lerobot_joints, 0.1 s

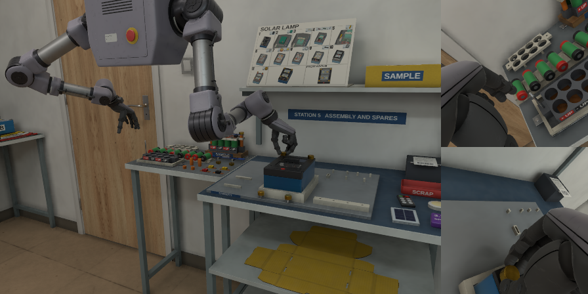R joints -24 12 121 -20 -75 59, 320 -388 129, 1 1 -100, 64 -77 0, 14, tips 15 33 124, 22 63 125, 5 62 125, -12 42 56, -28 39 51. L joints -53 51 136 0 -46 51, 275 361 179, 0 0 -100, -100 0 0, 96, tips 15 12 123, 26 -105 124, 5 -106 125, -16 -106 122, -40 -102 103. Torso joints 569. Base. Camera -876 -781 451, 85 47 -23, 48 -88 -3
{"right_j1.pos": -24.4, "right_j2.pos": 11.6, "right_j3.pos": 120.7, "right_j4.pos": -20.3, "right_j5.pos": -74.9, "right_j6.pos": 59.0, "right_grip.pos": 15, "right_thumb_x.pos": 14.9, "right_thumb_y.pos": 33.3, "right_thumb_z.pos": 123.5, "right_index_x.pos": 21.8, "right_index_y.pos": 62.6, "right_index_z.pos": 125.2, "right_middle_x.pos": 5.0, "right_middle_y.pos": 62.2, "right_middle_z.pos": 125.0, "right_ring_x.pos": -11.7, "right_ring_y.pos": 41.9, "right_ring_z.pos": 56.0, "right_little_x.pos": -27.6, "right_little_y.pos": 39.3, "right_little_z.pos": 51.3, "left_j1.pos": -52.6, "left_j2.pos": 51.3, "left_j3.pos": 135.8, "left_j4.pos": 0.3, "left_j5.pos": -46.1, "left_j6.pos": 51.0, "left_grip.pos": 100, "left_thumb_x.pos": 15.0, "left_thumb_y.pos": 12.0, "left_thumb_z.pos": 123.1, "left_index_x.pos": 25.9, "left_index_y.pos": -105.4, "left_index_z.pos": 124.4, "left_middle_x.pos": 5.0, "left_middle_y.pos": -106.2, "left_middle_z.pos": 125.3, "left_ring_x.pos": -16.1, "left_ring_y.pos": -106.4, "left_ring_z.pos": 121.7, "left_little_x.pos": -39.7, "left_little_y.pos": -102.0, "left_little_z.pos": 103.2, "t1.pos": 568.8, "forward.pos": 0.0, "left.pos": 0.0, "turn_left.pos": 0.0}

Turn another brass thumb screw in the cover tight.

{"right_j1.pos": -15.7, "right_j2.pos": 3.7, "right_j3.pos": 114.3, "right_j4.pos": -32.8, "right_j5.pos": -90.5, "right_j6.pos": 76.6, "right_grip.pos": 0, "right_thumb_x.pos": 16.0, "right_thumb_y.pos": 45.8, "right_thumb_z.pos": 119.7, "right_index_x.pos": 20.9, "right_index_y.pos": 55.0, "right_index_z.pos": 122.8, "right_middle_x.pos": 5.0, "right_middle_y.pos": 54.5, "right_middle_z.pos": 121.6, "right_ring_x.pos": -11.5, "right_ring_y.pos": 41.6, "right_ring_z.pos": 56.5, "right_little_x.pos": -27.2, "right_little_y.pos": 39.1, "right_little_z.pos": 51.9, "left_j1.pos": -52.5, "left_j2.pos": 51.0, "left_j3.pos": 135.8, "left_j4.pos": 0.6, "left_j5.pos": -46.1, "left_j6.pos": 50.6, "left_grip.pos": 100, "left_thumb_x.pos": 15.0, "left_thumb_y.pos": 11.9, "left_thumb_z.pos": 123.1, "left_index_x.pos": 25.9, "left_index_y.pos": -105.4, "left_index_z.pos": 124.4, "left_middle_x.pos": 5.0, "left_middle_y.pos": -106.2, "left_middle_z.pos": 125.3, "left_ring_x.pos": -16.1, "left_ring_y.pos": -106.3, "left_ring_z.pos": 121.7, "left_little_x.pos": -39.7, "left_little_y.pos": -102.0, "left_little_z.pos": 103.2, "t1.pos": 568.9, "forward.pos": -0.1, "left.pos": -0.1, "turn_left.pos": 0.0}
